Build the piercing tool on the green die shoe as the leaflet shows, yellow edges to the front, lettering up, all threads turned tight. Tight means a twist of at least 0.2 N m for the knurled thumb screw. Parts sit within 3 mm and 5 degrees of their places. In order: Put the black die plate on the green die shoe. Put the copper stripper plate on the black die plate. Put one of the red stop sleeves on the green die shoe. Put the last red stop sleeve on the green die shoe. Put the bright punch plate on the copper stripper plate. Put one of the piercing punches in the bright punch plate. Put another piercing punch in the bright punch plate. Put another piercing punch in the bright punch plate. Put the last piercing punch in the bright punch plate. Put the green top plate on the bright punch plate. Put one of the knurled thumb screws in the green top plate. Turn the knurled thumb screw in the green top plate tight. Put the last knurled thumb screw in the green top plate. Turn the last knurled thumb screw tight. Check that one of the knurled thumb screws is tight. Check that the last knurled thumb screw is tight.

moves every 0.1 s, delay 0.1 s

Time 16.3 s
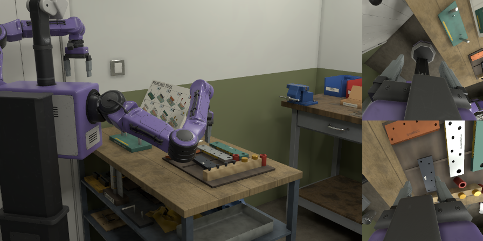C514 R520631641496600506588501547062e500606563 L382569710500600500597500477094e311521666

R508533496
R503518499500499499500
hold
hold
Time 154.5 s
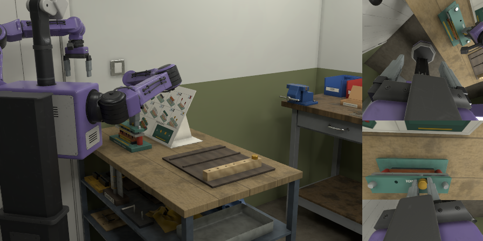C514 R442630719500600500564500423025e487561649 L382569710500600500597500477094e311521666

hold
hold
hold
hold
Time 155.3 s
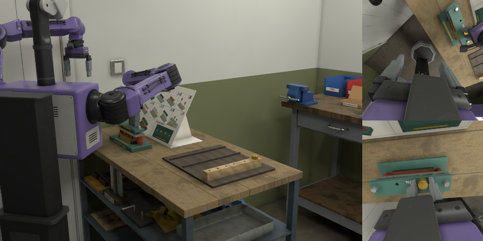C514 R442630719500600500570500429033e487561649 L382569710500600500597500477094e311521666

R500500500500423500500
R500500500500422500500e506522500
R500500500500422500500
R501500500500422500500e505522499
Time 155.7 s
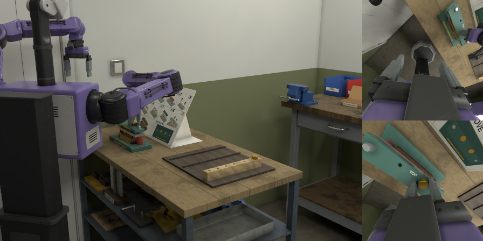C514 R442630719500600500600500503033e489567650 L382569710500600500597500477094e311521666

R501500500500421500500
R500500500501421500500e503521500
R500500500501421500500
R500501500500422500500e501521501
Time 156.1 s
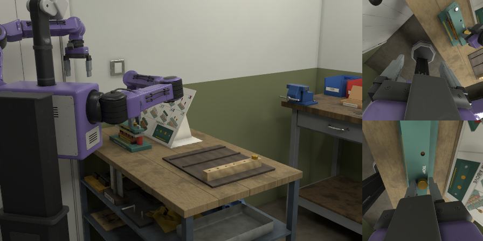C514 R442630719500600500571500570033e490573650 L382569710500600500597500477094e311521666

R500500500500422499500
R500500500500422499500e499520501
R500500500500421499500
R500500500500421500500e498521501
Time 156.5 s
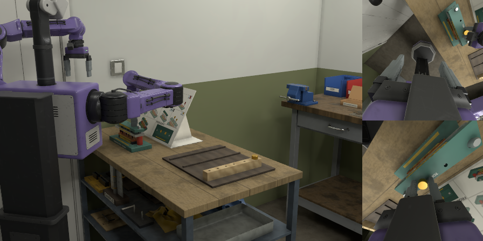C514 R442630719500600500484500599033e490579650 L382569710500600500597500477094e311521666

R500500500500421500500
R500501500500422500500e498522499
R500501500500422500500
R500500500500422500500e497521499
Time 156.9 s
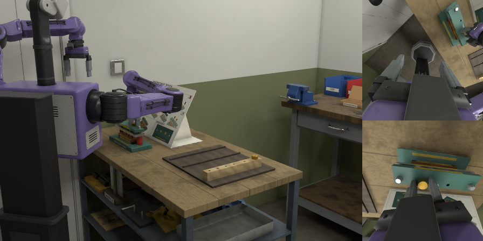C514 R442630719500600500415500553033e489585650 L382569710500600500597500477094e311521666

R500500500500421500500
R500500500500421500500e495521500
R500500500500421500500
R500500500500422500500e493522500
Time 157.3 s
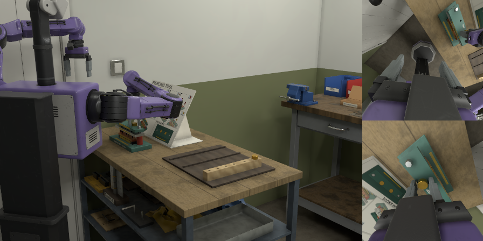C514 R442630719500600500404500471033e488591651 L382569710500600500597500477094e311521666

R500500500500422500500
R500500500500426500500
R500500500500445500500e494515500
R500500500500468500500
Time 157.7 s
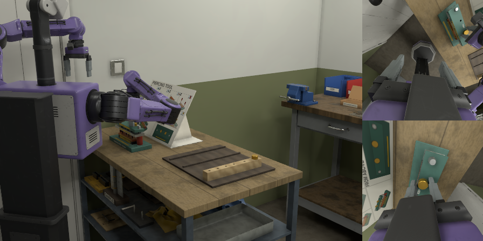C514 R442630719500600500456500410033e486597651 L382569710500600500597500477094e311521666

hold
hold
hold
hold
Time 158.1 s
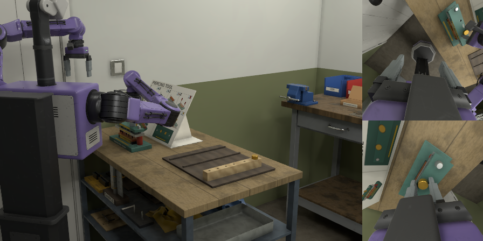C514 R442630719500600500474500404033e485599651 L382569710500600500597500477094e311521666

R500500499500524500467
R500500499500549500500e507487498
R500500500501569500500
R501500500500577500500e508480499
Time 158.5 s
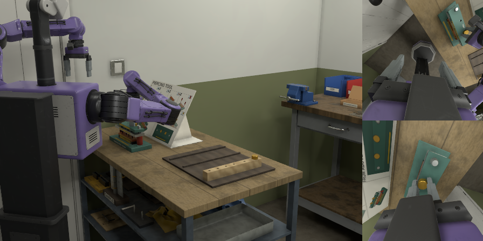C514 R442630719500600500456500410025e486598651 L382569710500600500597500477094e311521666

R500500500500580500500
R500500500500581500500e507481498
R500500500500582500500
R500500500500582500500e505483498
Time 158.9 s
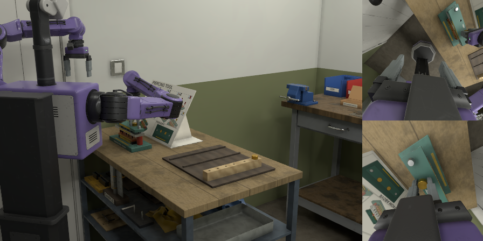C514 R442630719500600500401500483025e488591651 L382569710500600500597500477094e311521666

R500500500500582500500
R500500499500581500500e503482500
R500500500500581500500
R500500500500581500500e503482498
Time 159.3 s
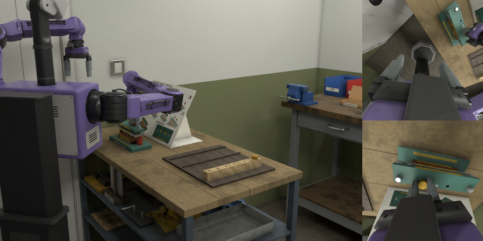C514 R442630719500600500424500566025e489585650 L382569710500600500597500477094e311521666

R500500500500582500500
R500500500500582500500e501483499
R500500500500582501500
R500500500500581501500e501482498
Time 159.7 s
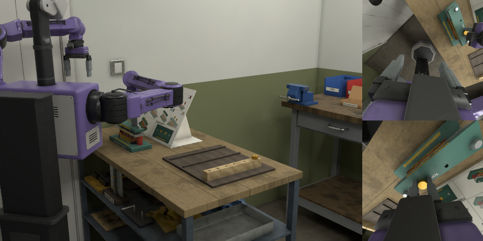C514 R442630719500600500491500600025e490579650 L382569710500600500597500477094e311521666

R499500500500581500500
R499500500500581500500e499480498
R500500500500582500500e499482498
R500500500500582500500
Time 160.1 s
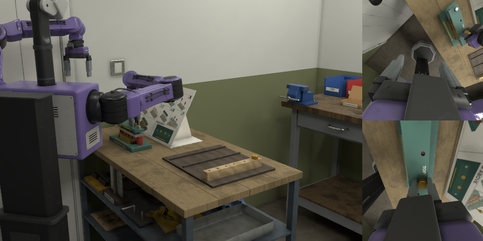C514 R442630719500600500578500562025e490573650 L382569710500600500597500477094e311521666

R500500500500582500500e497481499
R500500500500582500500
R500500500500582501500e495481500
R500500500500582501500
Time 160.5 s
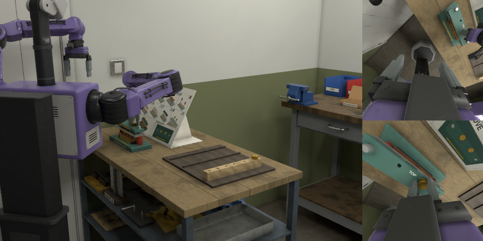C514 R442631719501600500600499491025e489567650 L382569710500600500597500477094e311521666

R500500500501583501500e494480499
R500500500500579500500
R500500500500558500500
R500500501500535500500
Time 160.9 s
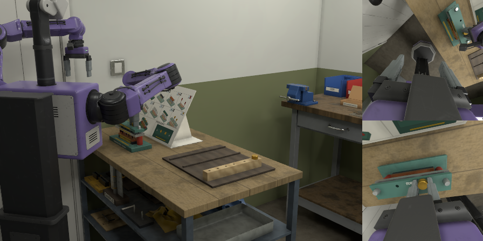C514 R442631719500600500557500418026e487560649 L382569710500600500597500477094e311521666

hold
hold
hold
R500500500
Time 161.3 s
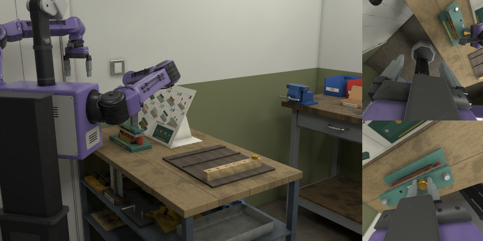C514 R442631719500600500531500405025e486558649 L382569710500600500597500477094e311521666

R500500500500502500500
R500500500500508500500e501501500
R500500500500514500500
R500500500500514500500
hold
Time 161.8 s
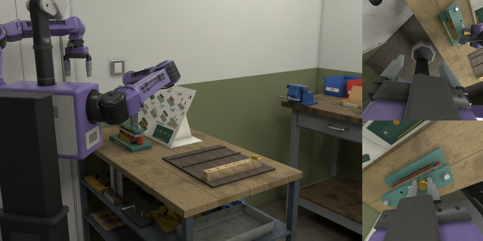C514 R442631719500600500526500403025e486558649 L382569710500600500597500477094e311521666

hold
hold
hold
R500500500500501500512
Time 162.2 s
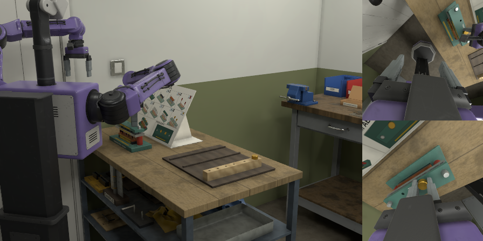C514 R442631719500600500518500402025e486557649 L382569710500600500597500477094e311521666

hold
R500500500
hold
R500498500
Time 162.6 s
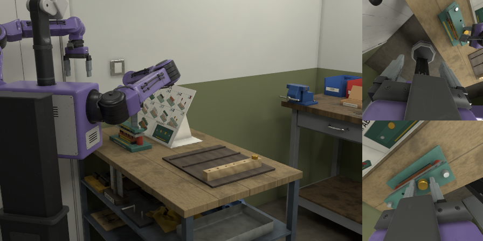C514 R442631719500600500518500402037e486557649 L382569710500600500597500477094e311521666

R500488500
R501478499
R507473495500496500500
R516476489500491500500e514495485
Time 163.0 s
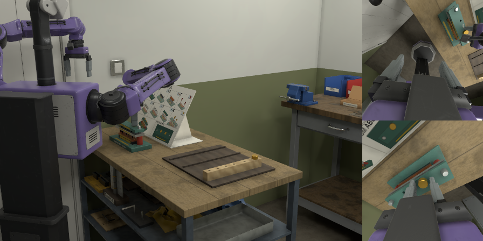C514 R443629719500600500518500402037e485556649 L382569710500600500597500477094e311521666

R532485480500483500500e527503475
R546493472500476500500e537510465
R557500466500471500500e542514456
R562502462500468500500e542519451
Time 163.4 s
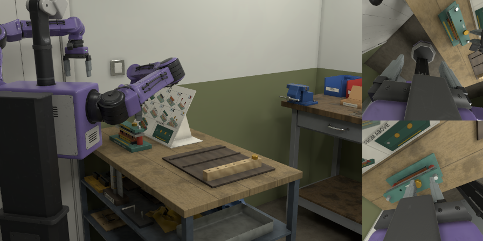C514 R448622715500600501528501404037e492555642 L382569710500600500597500477094e311521666

R563503460499467499500
R563504460499467499500
R564504460499466499500
R564505460499466499500
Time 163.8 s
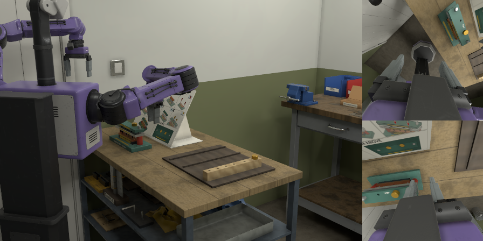C514 R470623703500600501562501422037e505561626 L382569710500600500597500477094e311521666

R565505460499466500500e520526447
R565505460499466499500
R565505459499466499500
R565504459499466499500
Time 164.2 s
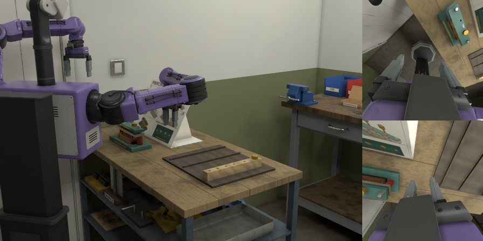C514 R490624691500600501586501449037e512568609 L382569710500600500597500477094e311521666

R565504459499467499500
R565504460499467500500
R565505460499466500500
R565505460500466500500
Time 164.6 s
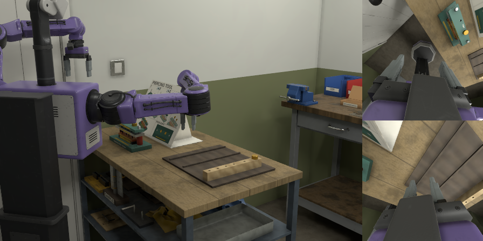C514 R510625678500600501599500483037e514575594 L382569710500600500597500477094e311521666

R565504459500466499500
R564504459500466499500
R564504459499466499500
R564504460499466499500
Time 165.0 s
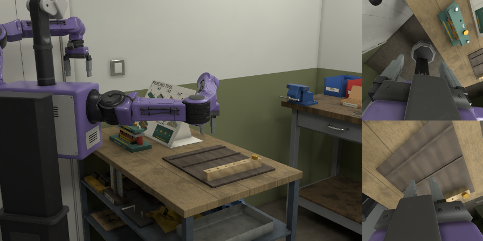C514 R530626666499600501598500520037e513580584 L382569710500600500597500477094e311521666

R565504460499467499500
R565504460500467499500
R565505459500466499500
R564506460500467499500
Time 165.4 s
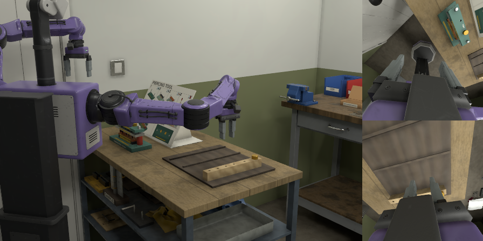C514 R550627654499600500585500553037e512583580 L382569710500600500597500477094e311521666

R559513463500469499500
R551521468499473499500
R537528477500481499500
R523530486500488499500
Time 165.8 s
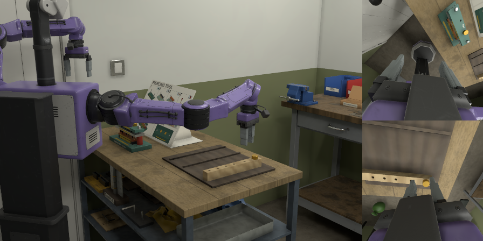C514 R568631642499600501562500578037e512583580 L382569710500600500597500477094e311521666

R511522493
R505513497
hold
hold
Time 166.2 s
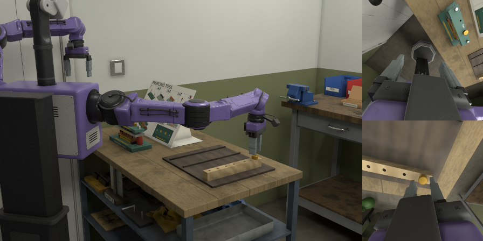C514 R574639639499600500553500585037e513582582 L382569710500600500597500477094e311521666

hold
hold
R499505501
R499511501
R499515501
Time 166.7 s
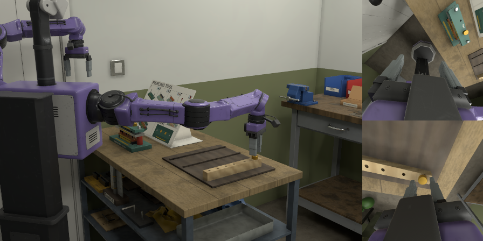C514 R574639639500600500553500585037e513583582 L382569710500600500597500477094e311521666

R500516500
R500512500500500499500
hold
hold
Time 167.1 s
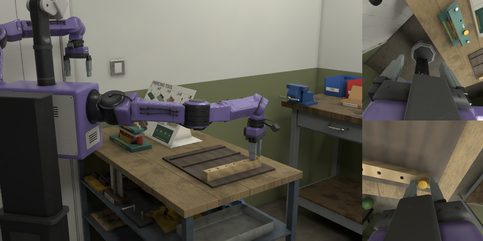C514 R574644639500600500554500584037e513583582 L382569710500600500597500477094e311521666

R500500500500500500500
hold
hold
hold
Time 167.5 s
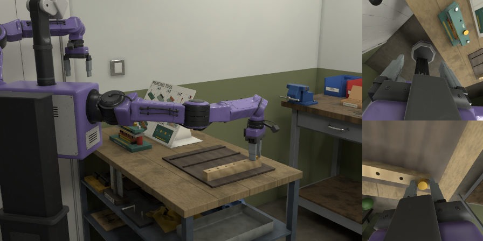C514 R574645639500600500553500584037e513583582 L382569710500600500597500477094e311521666

R499500500500500500463
hold
hold
hold
R500498500
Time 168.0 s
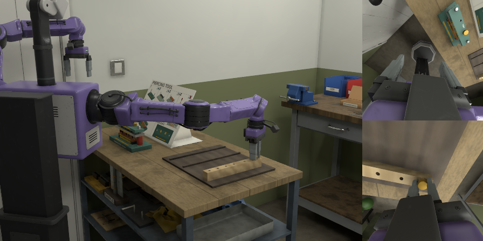C514 R574645639500600500553500584025e513583582 L382569710500600500597500477094e311521666

R500488500
R500474500
R498453501500499500500
R494437503500497500500
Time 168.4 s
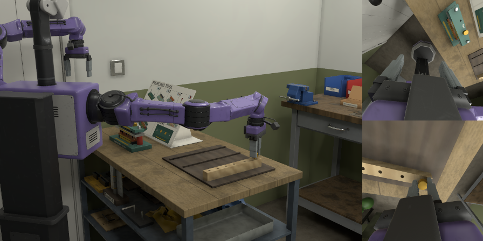C514 R574640639500600500554500584025e513583582 L382569710500600500597500477094e311521666

R484430511500491500500
R471435519499484500500
R458452528499475500500
R448470535499469500500
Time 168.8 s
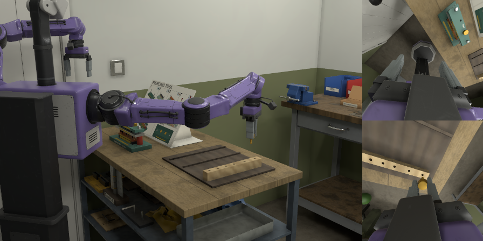C514 R570623642500600501547499588025e513582582 L382569710500600500597500477094e311521666

R442486539499466500500
R439494540499464501500
R437498541500464501500
R437500541500463501500
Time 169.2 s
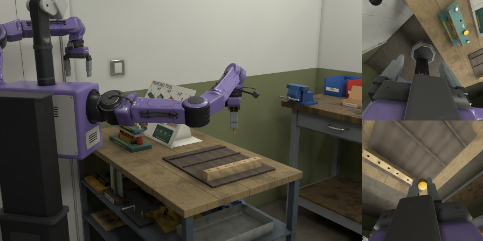C514 R552615654501600500510500599025e513581582 L382569710500600500597500477094e311521666

R436500542500463501500
R436500542500463501500
R436500542500463501500
R437500542500463500500
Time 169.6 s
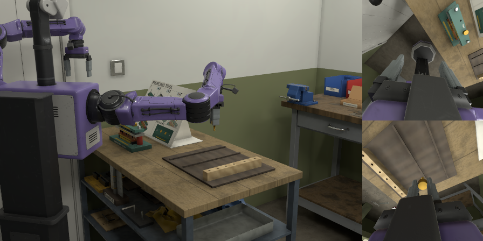C514 R535615666501600500476500597025e513578586 L382569710500600500597500477094e311521666

R437501541500463500500
R436501541500463501500e500485535
R436501541500463501500e498485538
R436501542500463501500
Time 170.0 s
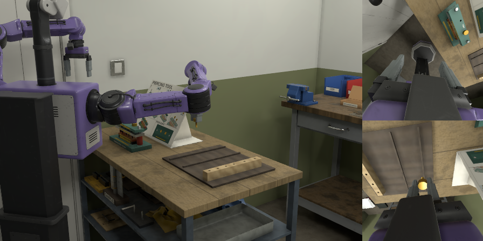C514 R513615680501600500437501577025e514572595 L382569710500600500597500477094e311521666

R436501542500463501500
R436500542500463501500
R436500542500463501500
R436500542501463500500
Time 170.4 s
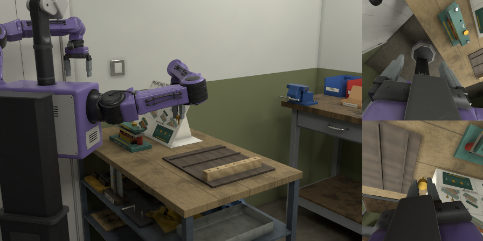C514 R494615693501600499412501547025e512567609 L382569710500600500597500477094e311520666

R436500542501463500500
R436501542501463500500e476495553
R436501542500463501500e472498554
R436501542500463501500e468501554
